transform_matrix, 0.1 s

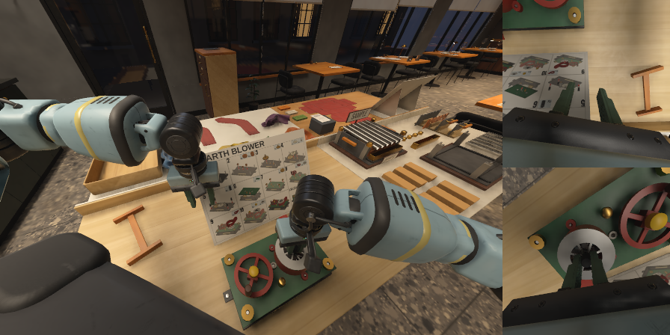R 411 -6 104, 1 0 -100, -50 87 0, 17. L 409 261 184, 0 1 -100, -52 85 0, 40. Base. Camera 184 30 560, 71 27 -65, 36 -93 0
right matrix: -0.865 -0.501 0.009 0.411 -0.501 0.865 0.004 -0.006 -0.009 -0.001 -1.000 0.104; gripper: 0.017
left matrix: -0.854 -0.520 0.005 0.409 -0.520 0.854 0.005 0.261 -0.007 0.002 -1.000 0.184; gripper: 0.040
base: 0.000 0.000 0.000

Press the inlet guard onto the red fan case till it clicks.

right matrix: -0.865 -0.501 0.010 0.411 -0.501 0.865 0.004 -0.006 -0.011 -0.001 -1.000 0.102; gripper: 0.000
left matrix: -0.854 -0.520 0.004 0.409 -0.520 0.854 0.005 0.261 -0.006 0.002 -1.000 0.184
